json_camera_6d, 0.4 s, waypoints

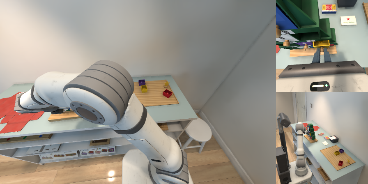R -413 84 558, -8 20 98, 99 -11 10, 11. Base. Camera 584, 0 -72 -69
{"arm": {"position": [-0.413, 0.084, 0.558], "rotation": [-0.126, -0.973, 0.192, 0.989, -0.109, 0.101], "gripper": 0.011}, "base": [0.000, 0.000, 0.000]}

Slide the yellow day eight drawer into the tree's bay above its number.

{"arm": {"position": [-0.415, 0.073, 0.570], "rotation": [-0.126, -0.974, 0.189, 0.989, -0.108, 0.101], "gripper": 0.000}, "base": [0.000, 0.000, 0.000]}
